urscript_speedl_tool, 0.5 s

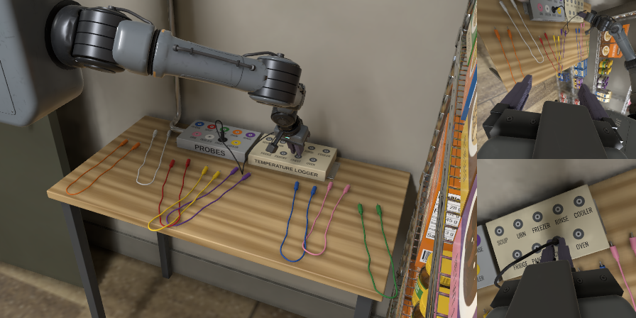R 183 771 1247, 27 87 42, 84 0 -54, 12. L -492 472 1290, 68 68 -26, 48 -69 -55, 94. Base. Camera 844, 0 54 84, 100 0 0

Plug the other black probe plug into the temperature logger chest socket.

speedl(in_tool([-0.023, 0.001, 0.021, 0.01, -0.03, -0.01]), a=5) # right
rq_move(255) # right
speedl(in_tool([0.000, 0.000, 0.000, 0.00, 0.00, 0.00]), a=5) # left
rq_move(0) # left
set_base([0.000, 0.000, 0.000])
